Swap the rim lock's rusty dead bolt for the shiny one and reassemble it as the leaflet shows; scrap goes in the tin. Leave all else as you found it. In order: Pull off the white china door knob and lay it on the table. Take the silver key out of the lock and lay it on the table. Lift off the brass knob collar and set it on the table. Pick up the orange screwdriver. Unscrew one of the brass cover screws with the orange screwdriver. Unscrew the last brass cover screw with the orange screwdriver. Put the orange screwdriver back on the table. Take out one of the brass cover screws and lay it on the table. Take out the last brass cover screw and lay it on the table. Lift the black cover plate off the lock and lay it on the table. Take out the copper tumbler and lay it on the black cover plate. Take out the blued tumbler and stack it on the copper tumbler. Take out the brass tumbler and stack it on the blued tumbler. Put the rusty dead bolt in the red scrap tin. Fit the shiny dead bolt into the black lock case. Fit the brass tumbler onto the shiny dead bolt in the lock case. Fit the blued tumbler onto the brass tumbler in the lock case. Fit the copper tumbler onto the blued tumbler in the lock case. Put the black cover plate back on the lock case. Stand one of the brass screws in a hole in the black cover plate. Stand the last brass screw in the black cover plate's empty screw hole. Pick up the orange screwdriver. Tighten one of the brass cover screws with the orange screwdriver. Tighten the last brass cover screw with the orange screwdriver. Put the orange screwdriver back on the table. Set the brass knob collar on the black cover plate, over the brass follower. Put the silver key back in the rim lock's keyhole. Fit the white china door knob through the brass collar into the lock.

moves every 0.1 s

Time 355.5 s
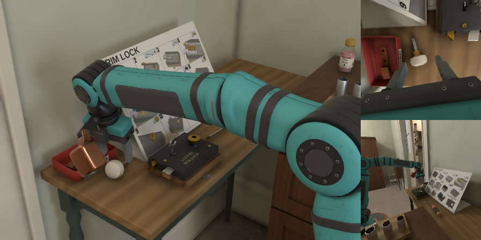C530 R460668491511596524591500459064

R492504504
hold
hold
hold
R501507500
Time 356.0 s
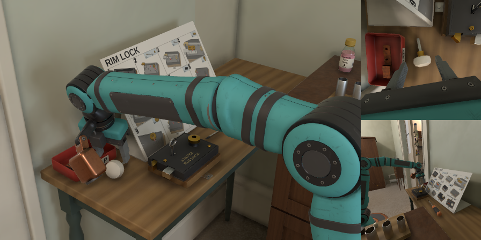C530 R458669491512595528593500462064

R502515500
R502523500
R502526500
R501526500
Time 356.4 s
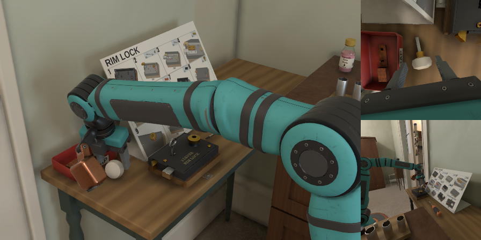C530 R459676492512595528593500462064

R501524500
R501516499
hold
hold
